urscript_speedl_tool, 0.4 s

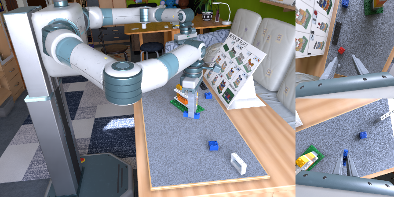R 145 529 858, 0 100 0, -40 0 -92, 14. L 190 501 1392, 0 100 0, -88 0 -47, 59. Base. Camera 630, -3 47 88, 100 6 0

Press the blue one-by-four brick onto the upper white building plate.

speedl(in_tool([-0.132, -0.212, -0.079, 0.00, 0.01, 0.92]), a=5) # right
rq_move(254) # right
speedl(in_tool([-0.001, -0.001, 0.001, 0.00, 0.00, 0.00]), a=5) # left
rq_move(138) # left
set_base([0.000, 0.000, 0.000])
